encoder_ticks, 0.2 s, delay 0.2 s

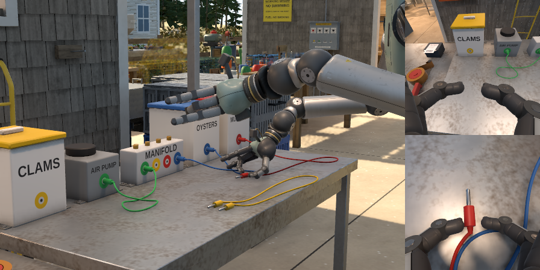R joints 4 42 -13 95 -52 -16 114, 550 -245 809, 49 51 -71, 80 -58 14, 22, tips 0 -20 129, 23 103 129, 0 19 131, -23 103 129. L joints -21 59 26 126 -36 -21 156, 576 387 1100, 90 -20 -39, -27 -95 -14, 22, tips 0 21 129, 23 -99 132, 0 -19 131, -23 -100 131. Torso joints 787. Base. Camera 261 1672 1286, 22 -96 -17, -98 -22 0
2095,2522,1904,3132,1458,1869,3343,22,0,-20,129,23,103,129,0,19,131,-23,103,129,1812,2719,2345,3485,1633,1806,3818,22,0,21,129,23,-99,132,0,-19,131,-23,-100,131,787,0,0,2048

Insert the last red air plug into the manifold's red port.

2097,2520,1902,3125,1460,1869,3338,22,0,-20,129,23,102,129,0,19,131,-23,103,129,1814,2720,2342,3484,1634,1805,3818,22,0,21,129,23,-103,128,0,-19,131,-23,-103,129,787,0,0,2048
